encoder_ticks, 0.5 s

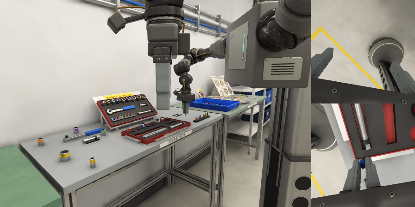R joints 83 64 -112 136 -72 -21 106, 313 -375 976, 0 0 -100, 79 -61 0, 11. L joints 143 63 -138 117 -82 20 136, 411 469 1202, 0 0 -100, 0 -100 0, 110. Torso joints 882. Base. Camera 396 821 1255, 9 -98 -18, -100 -9 -2
2998,2782,777,3595,1227,1804,3254,11,3671,2765,483,3379,1118,2271,3595,110,882,0,0,2048

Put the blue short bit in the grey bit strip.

3039,2531,769,3469,1243,1874,3387,0,3671,2764,483,3378,1119,2271,3594,110,882,0,0,2048
